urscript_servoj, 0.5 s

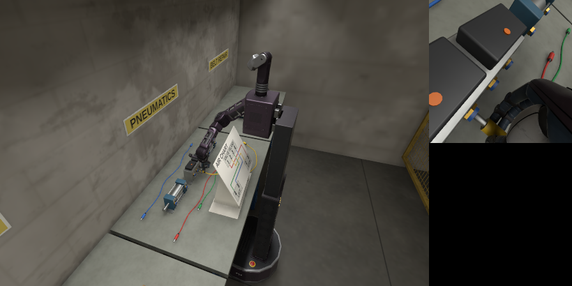R joints 54 -4 -111 65 -125 81 -7, 382 66 60, 2 30 -95, 6 -95 -30, 11, tips 11 27 105, 20 50 104, 5 50 105, -8 36 47, -18 35 43. Torso joints 934. Base. Camera -197 1148 1132, 34 -75 -56, -91 -41 0
servoj([0.9346, -0.0746, -1.9371, 1.1278, -2.1762, 1.4105, -0.1280])
rq_move(221)
set_thumb([0.011, 0.027, 0.105])
set_index([0.020, 0.050, 0.104])
set_middle([0.005, 0.050, 0.105])
set_ring([-0.008, 0.036, 0.047])
set_little([-0.018, 0.035, 0.043])
set_torso([0.934])
set_base([0.000, 0.000, 0.0000])

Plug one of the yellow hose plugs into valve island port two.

servoj([0.9384, -0.0609, -1.9605, 1.1889, -2.1807, 1.4185, -0.0728])
rq_move(255)
set_thumb([0.014, 0.042, 0.100])
set_index([0.019, 0.046, 0.104])
set_middle([0.005, 0.040, 0.100])
set_ring([-0.009, 0.036, 0.047])
set_base([0.000, 0.000, -0.0002])
